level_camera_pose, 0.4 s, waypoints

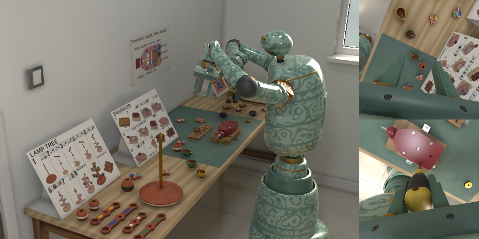R 309 846 2414, -5 100 -2, -26 1 97, 31. L 104 704 2065, -24 96 -14, -95 -20 22, 48. Base. Camera 1079, 0 38 93, 100 -1 0
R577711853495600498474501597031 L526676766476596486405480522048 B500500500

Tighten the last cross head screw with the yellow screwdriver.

R577712854496600503561500580000
